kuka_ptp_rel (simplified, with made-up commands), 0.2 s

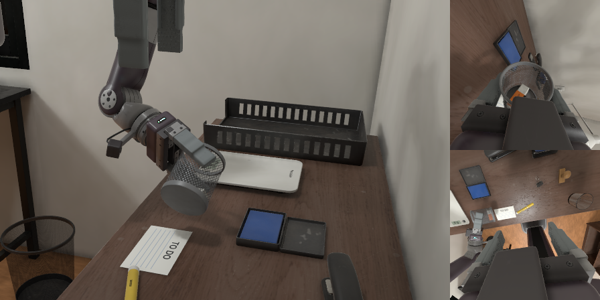R joints -36 39 -10 104 0 46 36, 409 63 347, 0 0 -100, 0 -100 0, 94. L joints 51 82 18 101 -67 -73 49, 402 299 96, 84 -36 -41, 21 -47 86, 83. Torso joints 868. Camera 596 -408 428, -20 91 -36, 97 23 4

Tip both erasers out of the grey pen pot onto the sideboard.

L: PTP_REL {A1 -0.85, A2 1.17, A3 -1.15, A4 -0.87, A5 -1.12, A6 0.33, A7 9.33}
L: GRIP(73.3)
